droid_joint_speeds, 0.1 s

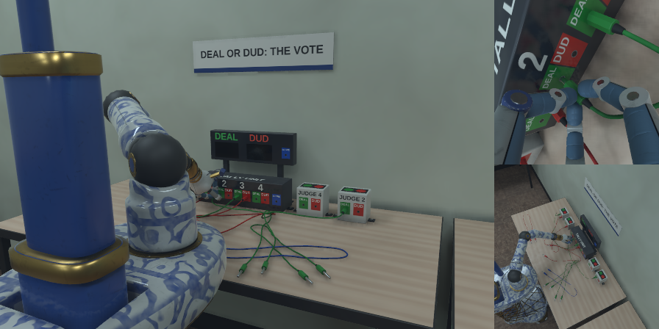R joints -58 71 -43 83 10 2 -131, 702 259 47, 74 -7 -66, -66 6 -75, 8, tips 0 -8 141, 14 2 144, -13 5 144. Torso joints 505. Base. Camera -572 -509 489, 88 43 -21, 44 -90 -2

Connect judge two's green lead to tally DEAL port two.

[-0.70, 0.65, -0.66, 0.44, 0.54, -0.71, 0.42, 0.93, 0.000, 0.000, 0.000, 0.000, 0.000, 0.000, 0.000, 0.000, 0.000, 0.001, 0.000, 0.000, 0.00]
